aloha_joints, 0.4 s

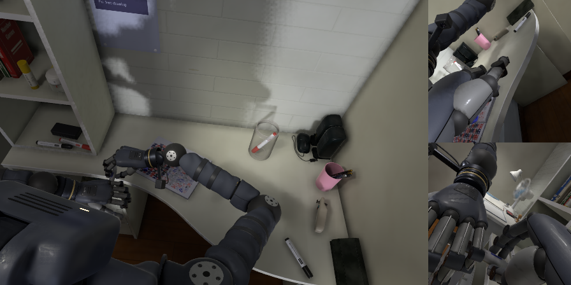R joints 58 31 -72 104 112 -37 -48, 426 90 152, -9 57 -82, -1 82 57, 12, tips 15 33 124, 23 60 126, 6 60 125, -10 43 56, -22 42 51. L joints 82 64 -113 136 71 -16 -12, 340 70 97, 13 -32 -94, -11 94 -34, 0, tips 65 -96 80, 23 -80 105, 5 -84 111, -13 -78 106, -32 -69 91. Torso joints 627. Camera -19 -201 957, 61 -2 -79, 8 -99 9
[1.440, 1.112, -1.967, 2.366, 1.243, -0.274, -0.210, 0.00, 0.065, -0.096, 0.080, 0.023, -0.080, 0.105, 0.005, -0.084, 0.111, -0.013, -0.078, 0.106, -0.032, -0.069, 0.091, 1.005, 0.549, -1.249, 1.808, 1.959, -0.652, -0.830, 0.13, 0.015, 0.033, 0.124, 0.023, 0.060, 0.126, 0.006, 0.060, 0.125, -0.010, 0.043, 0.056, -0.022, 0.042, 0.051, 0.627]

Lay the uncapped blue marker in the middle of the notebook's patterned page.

[1.567, 1.230, -1.969, 2.470, 1.458, -0.344, -0.344, 0.00, 0.065, -0.096, 0.080, 0.023, -0.080, 0.105, 0.005, -0.084, 0.111, -0.013, -0.078, 0.105, -0.032, -0.069, 0.091, 1.005, 0.549, -1.249, 1.808, 1.959, -0.653, -0.831, 0.00, 0.015, 0.042, 0.122, 0.023, 0.055, 0.124, 0.006, 0.056, 0.123, -0.011, 0.042, 0.056, -0.021, 0.041, 0.052, 0.627]
